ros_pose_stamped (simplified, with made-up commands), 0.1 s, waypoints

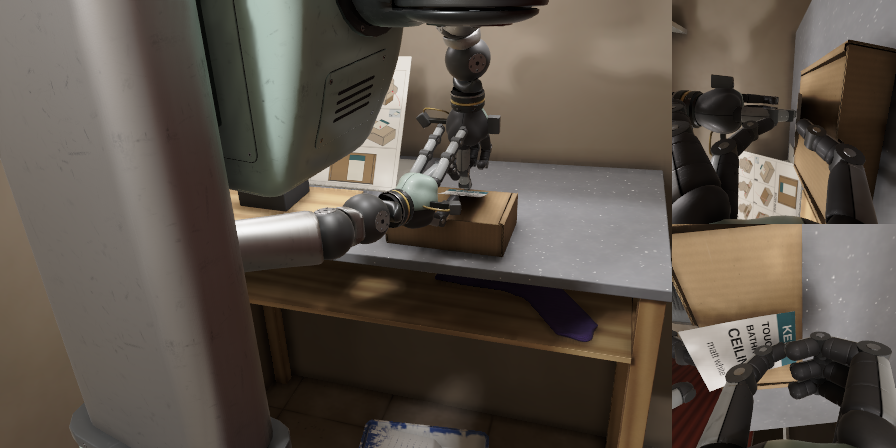R 641 26 94, 4 2 -100, 98 19 4, 0, tips 0 -4 144, 23 11 108, 0 14 109, -23 11 108. L 550 13 119, 98 -16 -16, -16 -2 -99, 25, tips 0 24 145, 23 -103 129, 0 -19 147, -23 -102 130. Base. Camera -403 -446 594, 71 54 -45, 56 -82 -9
right_pose: {position: {x: 0.6413, y: 0.0256, z: 0.0940}, orientation: {x: 0.637, y: 0.771, z: 0.020, w: 0.009}}
right_gripper: {position: 0.0000}
right_thumb: {thumb_x: 0.0000, thumb_y: -0.0038, thumb_z: 0.1439}
right_index: {index_x: 0.0230, index_y: 0.0107, index_z: 0.1081}
right_middle: {middle_x: 0.0000, middle_y: 0.0138, middle_z: 0.1092}
right_ring: {ring_x: -0.0230, ring_y: 0.0111, ring_z: 0.1083}
left_pose: {position: {x: 0.5504, y: 0.0133, z: 0.1195}, orientation: {x: -0.507, y: 0.567, z: -0.504, w: 0.409}}
left_gripper: {position: 0.0249}
left_thumb: {thumb_x: 0.0000, thumb_y: 0.0236, thumb_z: 0.1454}
left_index: {index_x: 0.0230, index_y: -0.1026, index_z: 0.1291}
left_middle: {middle_x: 0.0000, middle_y: -0.0191, middle_z: 0.1467}
left_ring: {ring_x: -0.0230, ring_y: -0.1023, ring_z: 0.1296}
base: {forward: 0.0000, left: 0.0000, turn_left: 0.000}

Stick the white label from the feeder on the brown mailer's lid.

right_pose: {position: {x: 0.6409, y: 0.0262, z: 0.0829}, orientation: {x: 0.635, y: 0.772, z: 0.022, w: 0.007}}
right_thumb: {thumb_x: 0.0000, thumb_y: -0.0012, thumb_z: 0.1448}
right_index: {index_x: 0.0230, index_y: 0.0111, index_z: 0.1089}
right_middle: {middle_x: 0.0000, middle_y: 0.0129, middle_z: 0.1089}
right_ring: {ring_x: -0.0230, ring_y: 0.0100, ring_z: 0.1091}
left_pose: {position: {x: 0.5522, y: 0.0142, z: 0.1149}, orientation: {x: -0.508, y: 0.564, z: -0.505, w: 0.412}}
left_gripper: {position: 0.0257}
left_thumb: {thumb_x: 0.0000, thumb_y: 0.0239, thumb_z: 0.1453}
left_index: {index_x: 0.0230, index_y: -0.1026, index_z: 0.1290}
left_middle: {middle_x: 0.0000, middle_y: -0.0191, middle_z: 0.1468}
left_ring: {ring_x: -0.0230, ring_y: -0.1016, ring_z: 0.1297}
base: {forward: -0.0001, left: 0.0002, turn_left: 0.001}
